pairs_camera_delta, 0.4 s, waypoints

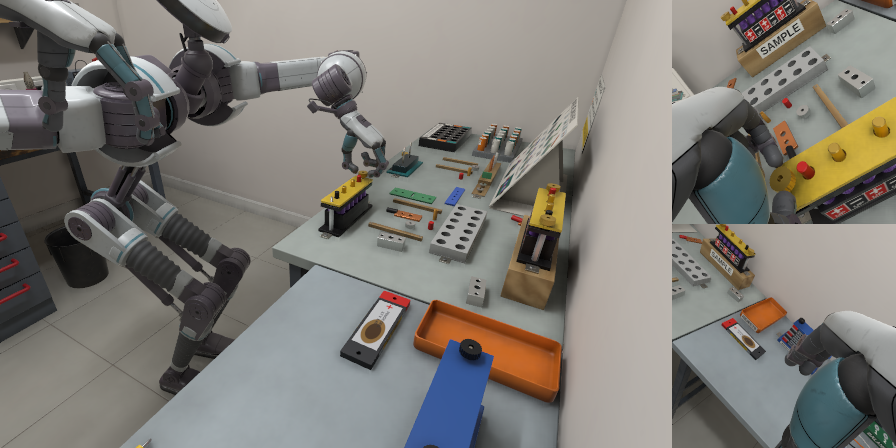R -303 -131 497, -1 87 49, 98 10 -16, 119, tips 21 -14 152, 30 130 154, 6 130 155. L 76 -136 1068, -2 87 49, -87 -25 42, 16, tips 24 -32 133, 26 -83 135, 9 -55 93. Base. Camera 1296, 2 -87 -49

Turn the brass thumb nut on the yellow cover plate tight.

R: position x=+0 y=-1 z=+0 rotation rx=-0.1 ry=+0.3 rz=+0.7 thumb thumb_x=+0 thumb_y=+0 thumb_z=+0 index index_x=+0 index_y=+0 index_z=+0 | L: position x=-8 y=+0 z=+0 rotation rx=+0.1 ry=+0.2 rz=+0.1 grip=-3 thumb thumb_x=+0 thumb_y=-3 thumb_z=+0 index index_x=+0 index_y=+2 index_z=+0 middle middle_x=+0 middle_y=+0 middle_z=-1 | base forward=+0 left=+0 turn_left=+0.0
